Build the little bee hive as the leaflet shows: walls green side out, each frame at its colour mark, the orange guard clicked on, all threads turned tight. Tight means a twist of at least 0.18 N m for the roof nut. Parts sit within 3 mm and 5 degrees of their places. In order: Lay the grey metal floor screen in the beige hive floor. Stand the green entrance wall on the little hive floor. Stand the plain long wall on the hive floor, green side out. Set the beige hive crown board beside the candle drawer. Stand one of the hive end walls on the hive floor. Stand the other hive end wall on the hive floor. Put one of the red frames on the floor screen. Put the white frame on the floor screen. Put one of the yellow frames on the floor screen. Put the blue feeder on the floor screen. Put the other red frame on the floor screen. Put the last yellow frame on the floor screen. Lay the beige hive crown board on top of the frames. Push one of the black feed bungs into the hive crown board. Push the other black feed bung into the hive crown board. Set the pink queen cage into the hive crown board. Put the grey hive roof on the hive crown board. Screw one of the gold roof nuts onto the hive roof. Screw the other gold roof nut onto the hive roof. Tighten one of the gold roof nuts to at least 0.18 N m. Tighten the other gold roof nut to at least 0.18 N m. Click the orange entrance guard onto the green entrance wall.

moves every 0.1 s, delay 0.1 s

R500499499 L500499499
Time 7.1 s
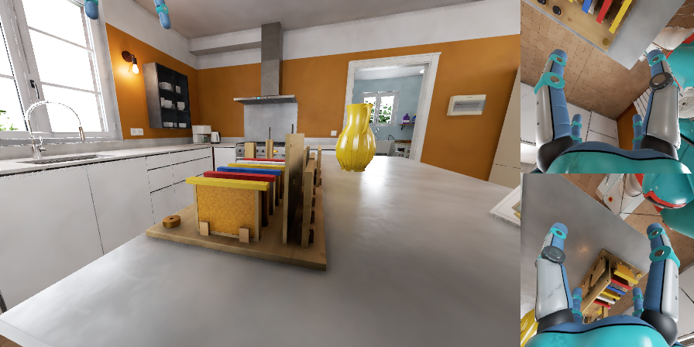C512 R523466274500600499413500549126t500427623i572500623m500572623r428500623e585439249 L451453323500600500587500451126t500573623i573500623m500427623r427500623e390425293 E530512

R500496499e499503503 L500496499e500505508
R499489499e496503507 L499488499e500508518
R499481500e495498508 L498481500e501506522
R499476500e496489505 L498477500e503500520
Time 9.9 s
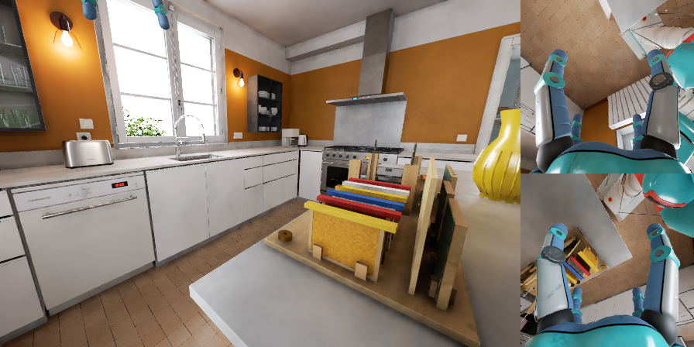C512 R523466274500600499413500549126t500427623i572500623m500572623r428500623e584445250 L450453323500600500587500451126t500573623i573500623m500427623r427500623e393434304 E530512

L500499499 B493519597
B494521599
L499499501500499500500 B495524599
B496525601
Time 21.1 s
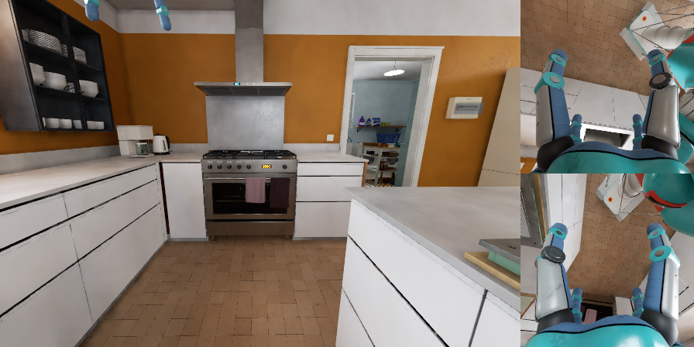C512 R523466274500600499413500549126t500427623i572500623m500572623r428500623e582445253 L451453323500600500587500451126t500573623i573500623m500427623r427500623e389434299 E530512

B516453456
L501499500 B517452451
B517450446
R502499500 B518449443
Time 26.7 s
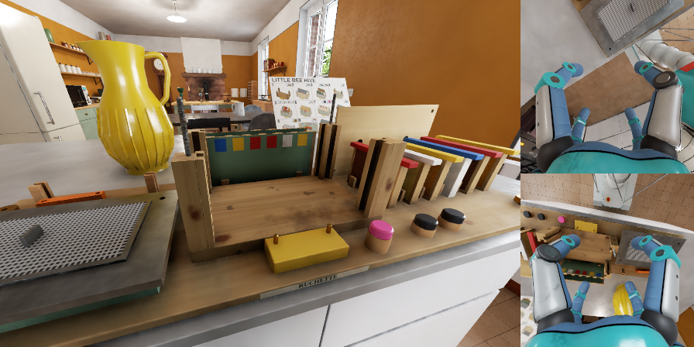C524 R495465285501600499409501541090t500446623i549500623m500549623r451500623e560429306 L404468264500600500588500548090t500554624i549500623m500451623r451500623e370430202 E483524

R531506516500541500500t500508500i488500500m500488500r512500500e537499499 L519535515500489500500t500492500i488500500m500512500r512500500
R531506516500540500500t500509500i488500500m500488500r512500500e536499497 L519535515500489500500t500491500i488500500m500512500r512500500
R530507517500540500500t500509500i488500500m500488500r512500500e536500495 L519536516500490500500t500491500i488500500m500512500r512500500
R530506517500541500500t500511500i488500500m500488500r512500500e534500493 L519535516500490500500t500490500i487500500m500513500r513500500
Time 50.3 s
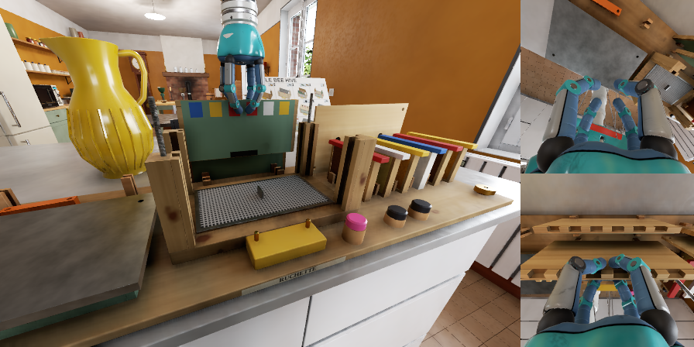C524 R491504346501600500590499457011t500489621i512500622m500513623r487500622e555448313 L435486293499600501492499600030t500522623i522500623m500478623r478500623e382442245 E483524

R501437497
R502441494
R503448488
R508461475t500522485
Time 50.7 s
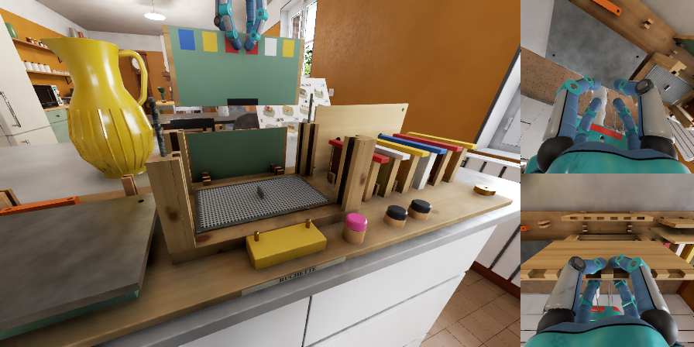C524 R491479345501600500590499457011t500489621i512500622m500513623r487500622e553436308 L435486293499600501492499600030t500522623i522500623m500478623r478500623e382442245 E483524

R514475461
R519486450
R520491444
R520496443e535485490
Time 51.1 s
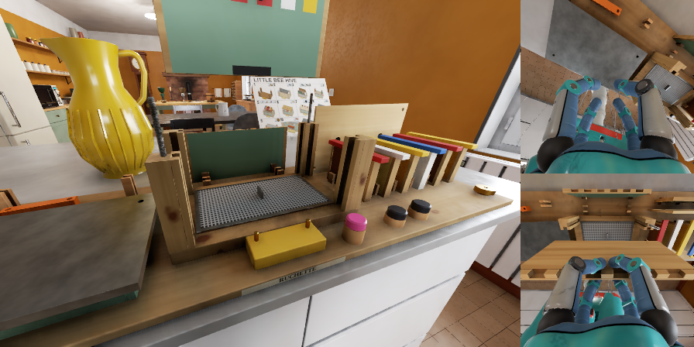C524 R497469327501600500590499457011t500489622i512500622m500513623r487500622e563428305 L435486293499600501492499600030t500522623i522500623m500478623r478500623e382442245 E483524

R519501447e530488490
R515515458500500500500e523496495
R509528472
R504536486
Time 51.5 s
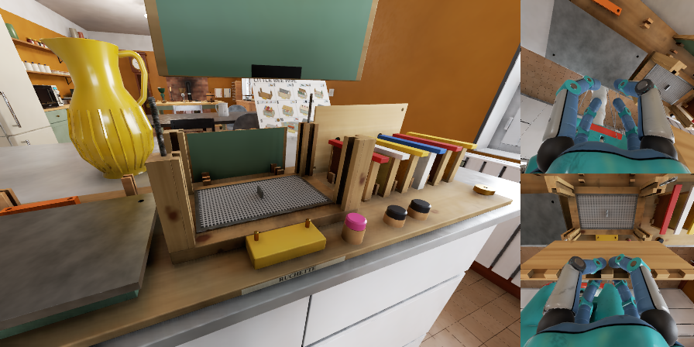C523 R505473308500600501591500458011t500489621i512500622m500513623r487500622e576423302 L435486293499600501492499600030t500522623i522500623m500478623r478500623e381442245 E483524

R502537495
R501527499
R500515499
hold
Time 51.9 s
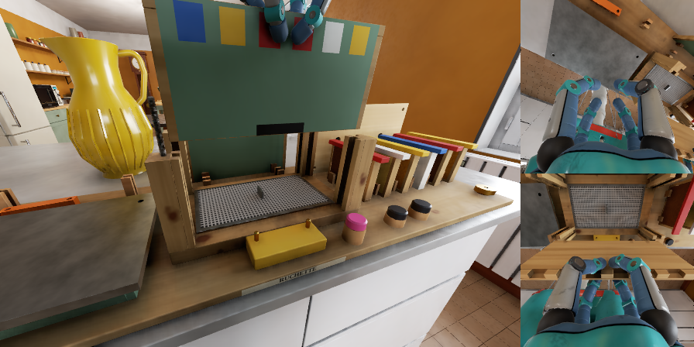C524 R506487305500600500590500457011t500489621i512500622m500513623r487500622e578428305 L435486293499600501492499600030t500522623i522500623m500478623r478500623e382442245 E483524

R500500499
Ri467501471m499465469r534501471
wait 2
R500499499499500499500
R500500500499500498500
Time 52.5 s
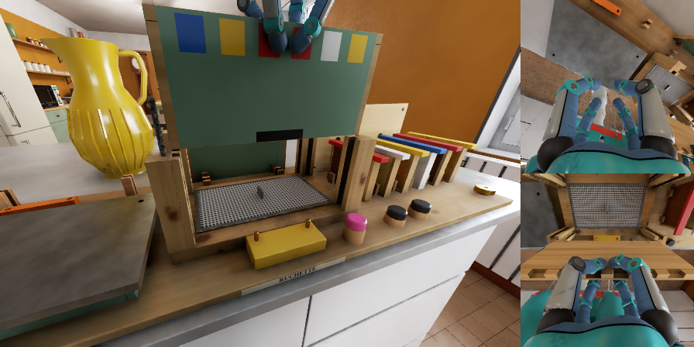C524 R506488305501600500591500458011t500489621i512500622m500513623r487500622e578429305 L435486293499600501492499600030t500522623i522500623m500478623r478500623e382442245 E483524

R500501500499500498500
R499501499499500498500
R499501498
R498501498
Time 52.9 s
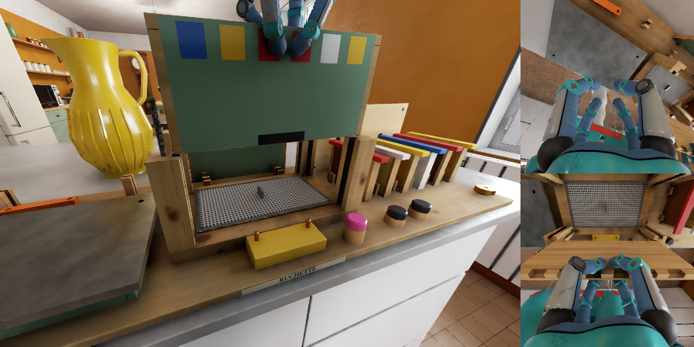C524 R505489305503600499590496458011t500489621i512500622m500513623r487500622e576429306 L435486293499600501492499600030t500522623i522500623m500478623r478500623e382442245 E483524

Rt500521486i467501471m499465469r534501471
R499501499i467501471m499465469r534501471
R500502499500500501500i467501471m499465469r534501471
R501502499i467501471m499465469r534501471
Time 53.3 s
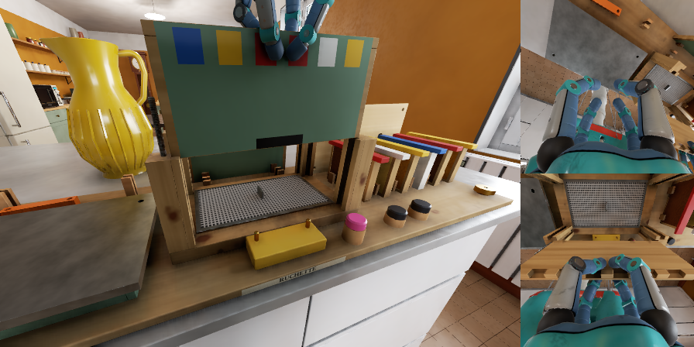C524 R505490305504600498590496458011t500489622i512500622m500513623r487500622e575430306 L435486293499600501492499600030t500522623i522500623m500478623r478500623e382442245 E483524

R501500499500500501500i467501471m499465470r534501471
R501499499i467502471m499465470r534502471
Ri467502471m499465470r534502471
Ri467502471m499465469r534502471
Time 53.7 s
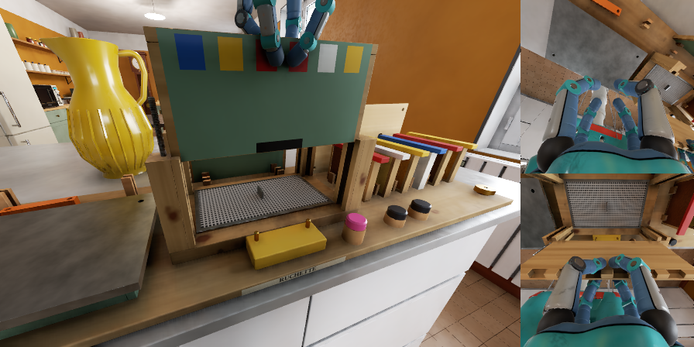C524 R505491305503600498591497458011t500489622i512500622m500513623r487500622e576430307 L435486293499600501492499600030t500522623i522500623m500478623r478500623e382442245 E483524

Ri467502471m499465469r534502471
Ri467502471m499465469r534502471
Ri467502471m499465470r534502471
Ri467502471m499465470r534502471
Ri467502471m499465469r534502471
R500500499i467502471m499465469r534502471
R500503499i467502471m499465469r534502471
R500510499i467502471m499465469r534502471
R500517499i467502471m499465470r534502471
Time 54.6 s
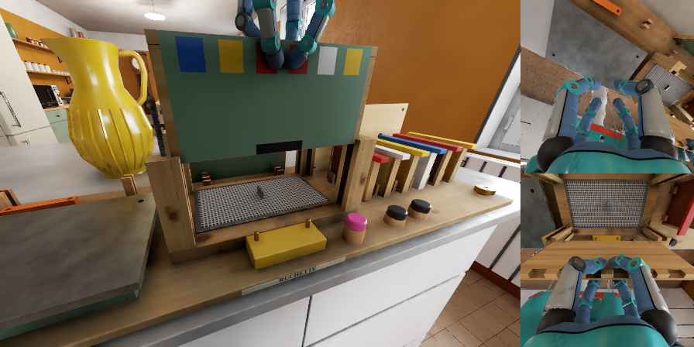C523 R505492305503600498591497458011t500489622i512500622m500513623r487500622e576431307 L435486293499600501492499600030t500522623i522500623m500478623r478500623e382442245 E483524

R500524499i467502471m499465470r534502471
R501528499i467502471m499465470r534502471e498510505
R501530499i467502471m499464469r534502471e498511506
R501530499500500501500i467502471m498465470r534502471e497514507
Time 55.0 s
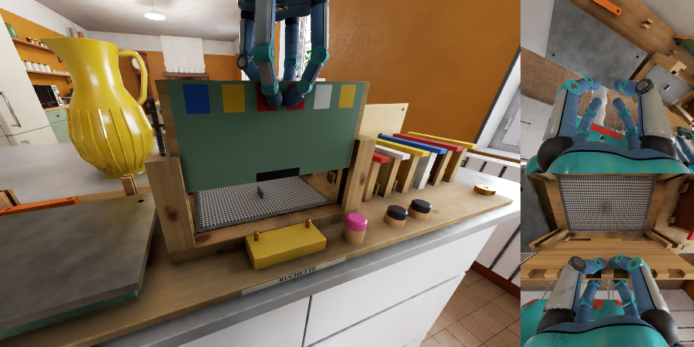C524 R505502305503600498591497458011t500489622i512500622m500513623r487500622e575434309 L435486293499600501492499600030t500522623i522500623m500478623r478500623e382442245 E483524

R501527499i467502470m498465469r534502470e497513506
R501522499i467502470m498465469r534502470
R500515499i467502470m498465469r534502470
R500509499500500500500t499520487i467502471m498465470r534502471
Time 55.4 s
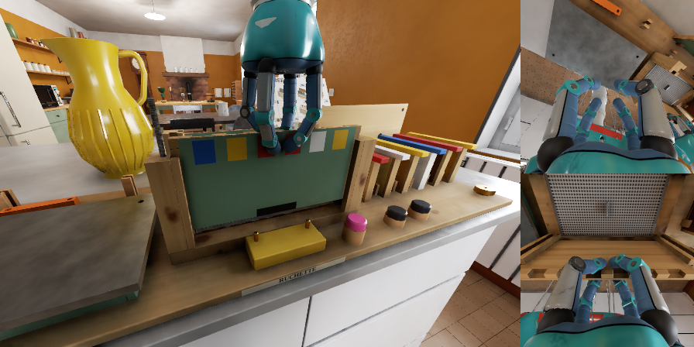C524 R505515305502600498591498458011t500489622i512500622m500513623r487500622e574440311 L435486293499600501492499600030t500522623i522500623m500478623r478500623e382442245 E483524

R500506499i467502470m498465469r534502471
R501504499i467502470m498465469r534502470
R501502499i467502470m498465469r534502470
Ri467502470m498465469r534502470
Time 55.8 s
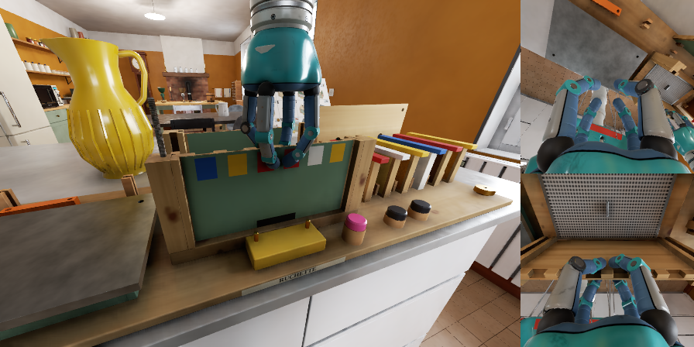C524 R505518305502600498591498458011t500489622i512500622m500513623r487500622e574442312 L435486293499600501492499600030t500522623i522500623m500478623r478500623e382442245 E483524

Ri467502471m498465469r534502471
Ri467502470m498465469r534502470
Rt500516491i473502480m499471479r528502480
Rt500505497i490501494m499489494r511501494
Rt500499500i501500500m500501500r499500500
Rt500498500i502500500m500502500r498500500
Rt500497500i503500500m500503500r497500500
Rt500496500i504500500m500504500r496500500
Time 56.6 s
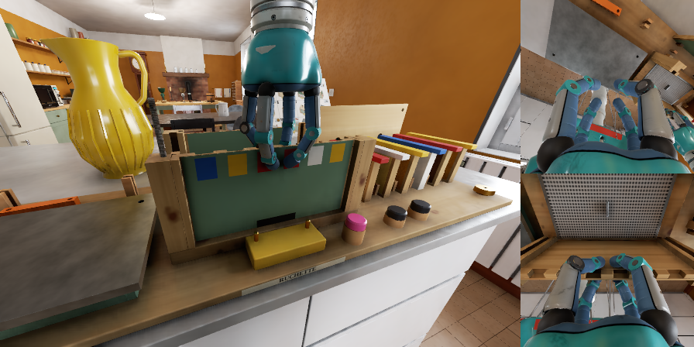C523 R505518305502600498591498458016t500486622i514500623m500515623r485500623e574442312 L435486293499600501492499600030t500522623i522500623m500478623r478500623e382442245 E483524

Rt500493500i507500500m500507500r494500500
Rt500493501i507500501m500507500r494500501
Rt500496501i505500501m500504500
Rr498500500
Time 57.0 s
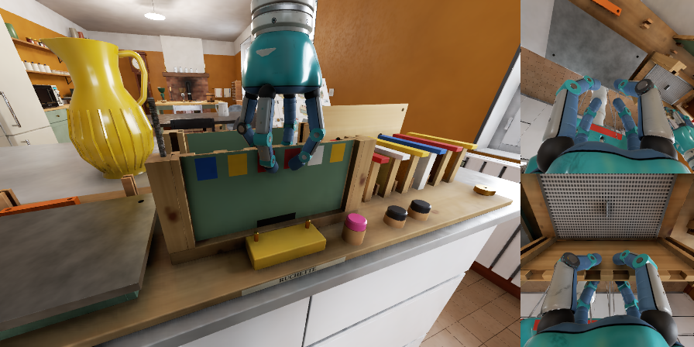C524 R506519305502600498591497458029t500479623i520500623m500521623r479500623e574442312 L435486293499600501492499600030t500522623i522500623m500478623r478500623e382442245 E483524

R500496499
R500482499
R500469500
R498471505
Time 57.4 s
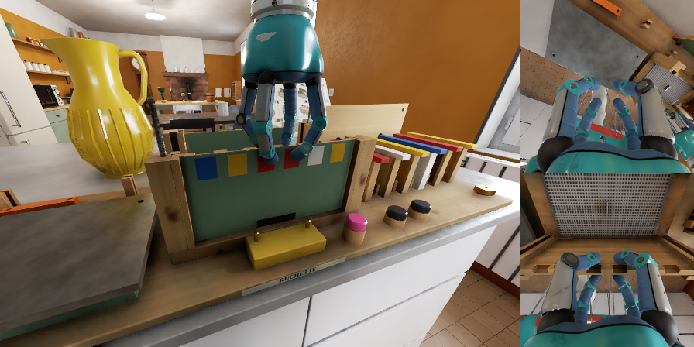C524 R505514305502600498591498458030t500479623i522500623m500522623r478500623e574441312 L435486293499600501492499600030t500522623i522500623m500478623r478500623e382442245 E483524

R496482513
R490494528
R485502542
R482505553501500500500
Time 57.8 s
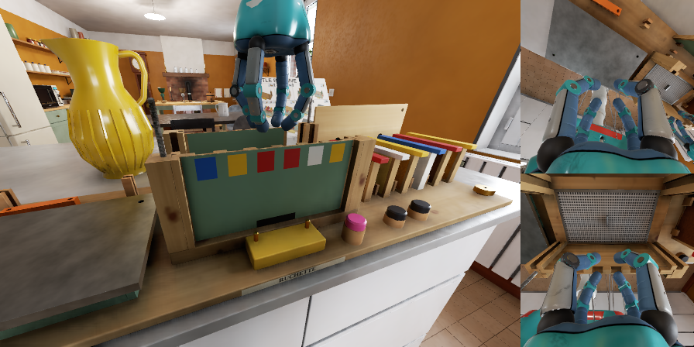C523 R502508314502600498591497458030t500479623i522500623m500522623r478500623e573439311 L435486293499600501492499600030t500522623i522500623m500478623r478500623e382442245 E483524

R480505557502500501500
R480505558e469516504
R480505557
R482504553502500501500
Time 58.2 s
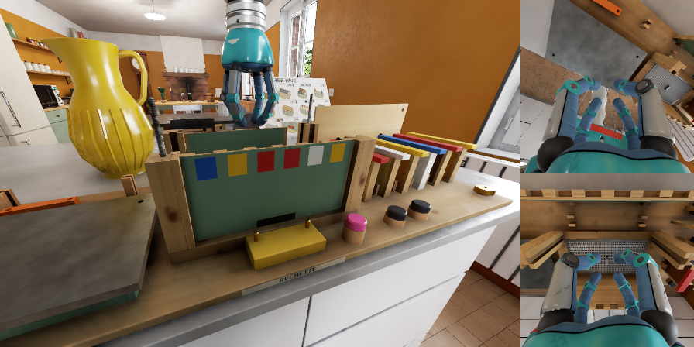C524 R493511339501600499591498458030t500479623i522500623m500522623r478500623e562446314 L435486293499600501492499600030t500522623i522500623m500478623r478500623e382442245 E483524

R485503544
R490501528
R495500514
R498499505
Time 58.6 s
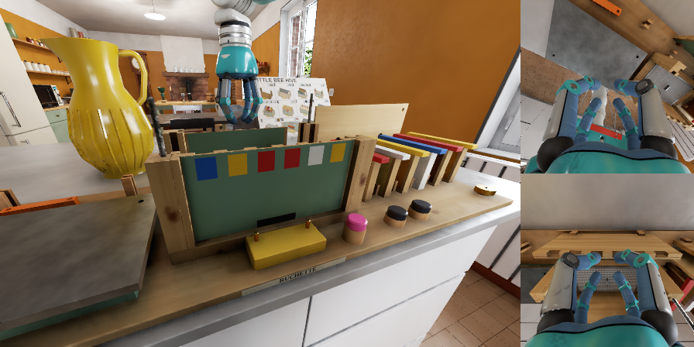C524 R488513355501600500591499458030t500479623i522500623m500522623r478500623e547454313 L435486293499600501492499600030t500522623i522500623m500478623r478500623e382442245 E483524

R500499501
hold
hold
hold
R500502499
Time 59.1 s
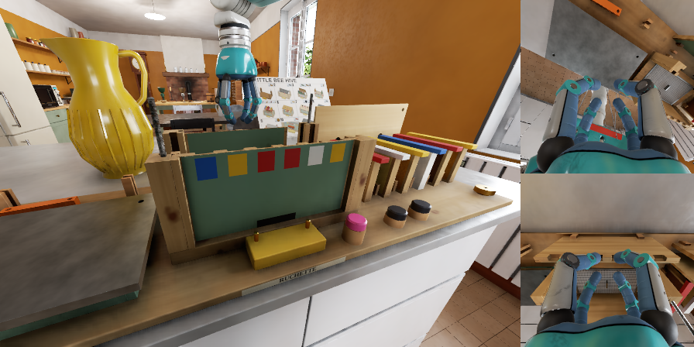C524 R487513356501600500591500458030t500479623i522500623m500522623r478500623e545455312 L435486293499600501492499600030t500522623i522500623m500478623r478500623e382442245 E483524

R500508500
R500516500
R500521501
R500518500
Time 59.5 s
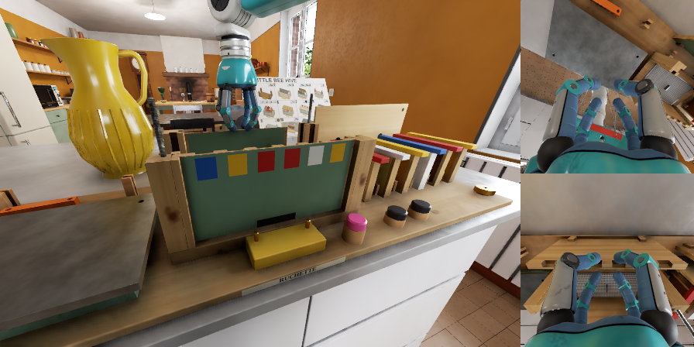C524 R487519356501600500591500458030t500479623i522500623m500522623r478500623e545457313 L435486293499600501492499600030t500522623i522500623m500478623r478500623e382442245 E483524

R500511499
R500504499
hold
hold
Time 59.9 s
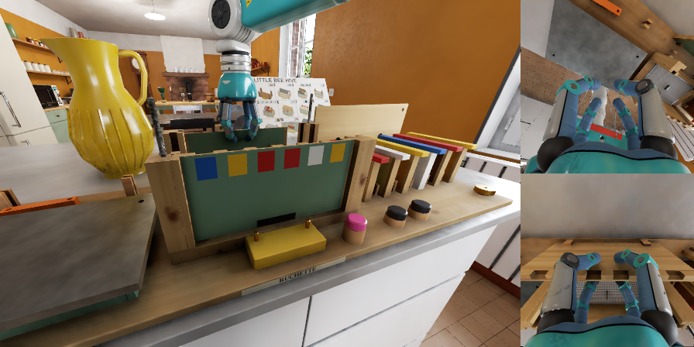C524 R487524357501600500591500458030t500479623i522500623m500522623r478500623e545460313 L435486293499600501492499600030t500522623i522500623m500478623r478500623e382442245 E483524

Rt500504500i495500500m500496500r503500500
R500498499500501500500t500505500m500495500r504500500
Rt500505500i494500500
Rt500505500i494500500m500495500r504500500
Rt500505500i494500500m500495500r504500500
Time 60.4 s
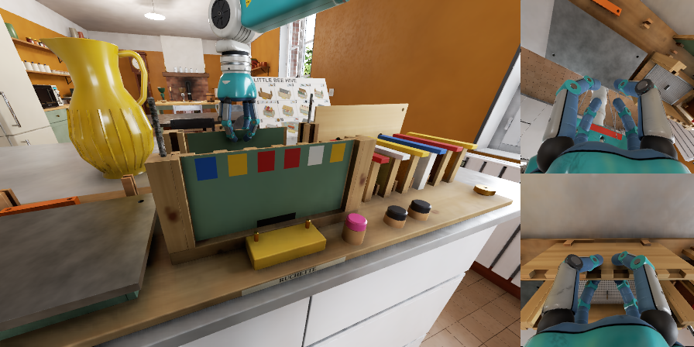C524 R487523356501600500590500457021t500483623i517500623m500518623r482500623e545460313 L435486293499600501492499600030t500522623i522500623m500478623r478500623e382442245 E483524

Rt500505500i494500499m500495500r504500500
R501499499m500499500r505500500
Rt500506497i491500495m500491495r508500496
Rt500515490i477500485m500476485r522500486
Rt500523483i467500473m500466473r533500474
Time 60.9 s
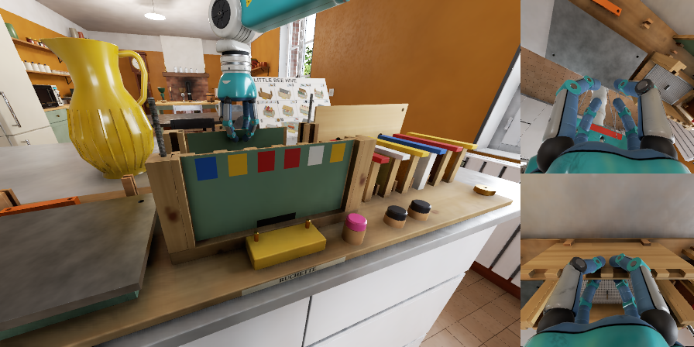C523 R487523356500600500590500457015t500487624i513500624m500516624r484500624e545460313 L435486293499600501492499600030t500522623i522500623m500478623r478500623e382442245 E483524

R500497499t500524482i466500471m500465472r534500473
R500494499r533500473
R500488500i467500472
R500473500m500465472
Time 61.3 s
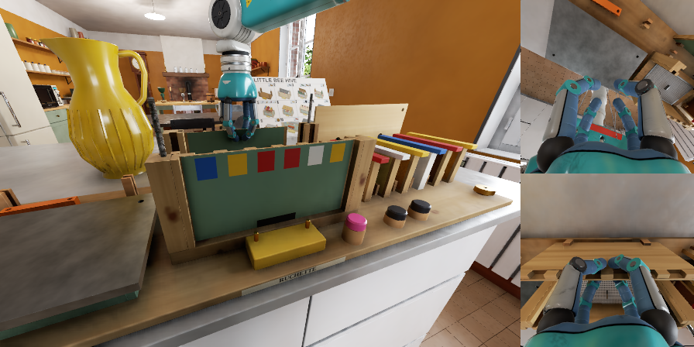C524 R487523356501600500590499457011t500490622i511500622m500514622r486500622e545460313 L435486293499600501492499600030t500522623i522500623m500478623r478500623e382442245 E483524

R500458499
R500446498
R500441497501499500500
R501441497501496500500
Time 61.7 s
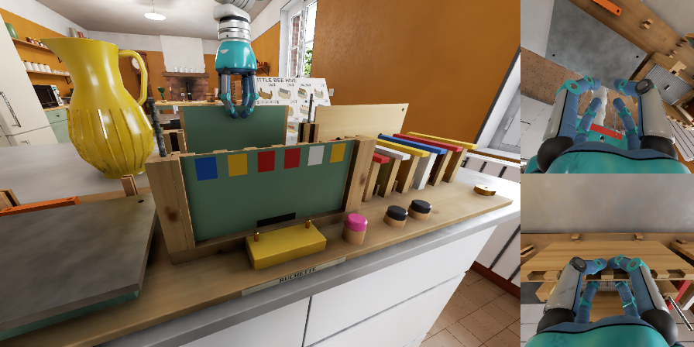C524 R487508356501600500590500457011t500490622i511500622m500514623r486500622e544453312 L435486293499600501492499600030t500522623i522500623m500478623r478500623e382442245 E483524

R501449495500491500500
R502463491500480500500
R503476487500470500500
R504484485500464500500
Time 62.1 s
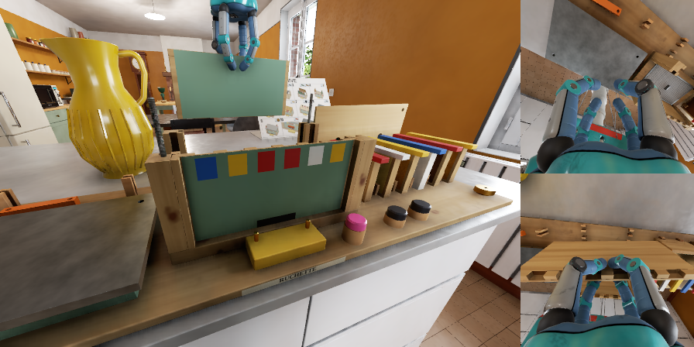C524 R487487355500600501596500472011t500490622i511500622m500514623r486500622e543443308 L435486293499600501492499600030t500522623i522500623m500478623r478500623e382442245 E483524

R504488483500461499500
R503489483500459499500t500522484i467501472m500465470r533501472
R503490483500459500500
R504490483500459500500
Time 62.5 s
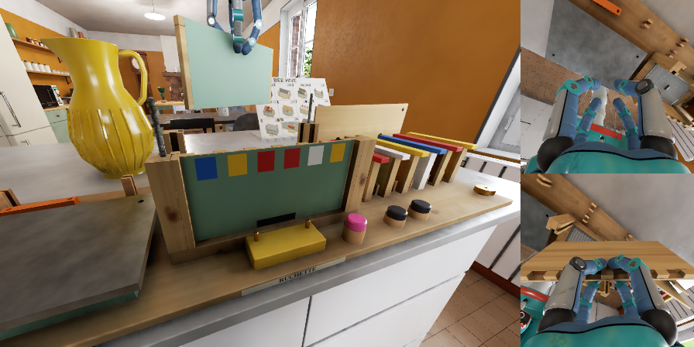C524 R489481348501600501596499528011t500490622i511500622m500514623r486500622e549440309 L435486293499600501492499600030t500522623i522500623m500478623r478500623e382442245 E483524

R505490483500459500500
R504490483500459499500e510494499
R503490483500458499500e510494498
R503489483500458500500i467501472r533501472
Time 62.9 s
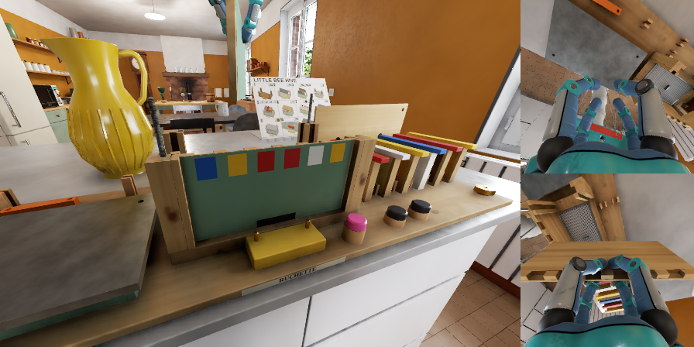C524 R490478341500600500562499579011t500490622i511500622m500514623r486500622e554437309 L435486293499600501492499600030t500522623i522500623m500478623r478500623e382442245 E483524

R503489483500459500500i467501473m500465471r533501473
R504490483500459499500i467501473r533501473
R504490483500459499500t500521484i467501472r533501472
R504491487500456500500i467501472m500465470r533501472
